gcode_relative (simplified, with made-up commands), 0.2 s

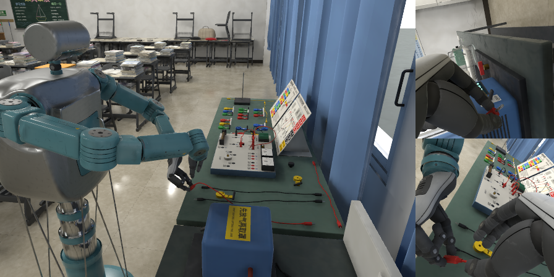R 525 -11 217, -18 16 -97, 17 98 13, 26, tips 15 26 124, 24 67 125, 7 67 126. L 496 17 130, 77 -28 -57, 34 94 0, 1, tips 15 -35 125, 16 -58 125, 7 -44 66. Base. Camera 707 -973 759, -13 91 -39, 99 14 0

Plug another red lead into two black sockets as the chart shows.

T1 G91 G1 X-0.9 Y3.3 Z-12.8 A1.1 B0.2 C-0.5 S25.8
T2 G91 G1 X0.0 Y0.0 Z0.0 A0.0 B0.0 C0.0 S0.1
